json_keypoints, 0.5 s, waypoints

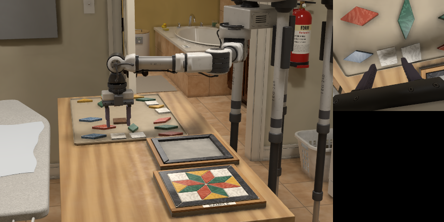R 830 152 64, 0 1 -100, -97 24 0, 62. Base. Camera 1436 1832 655, -41 -86 -29, -90 43 0
{"arm": {"points": [829.6, 151.0, 183.5, 869.8, 141.9, 63.5, 789.9, 162.0, 63.5]}, "base": [0.0, 0.0, 0.000]}

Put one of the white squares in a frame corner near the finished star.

{"arm": {"points": [831.6, 148.6, 143.7, 871.6, 138.0, 23.7, 791.8, 158.9, 23.6]}}
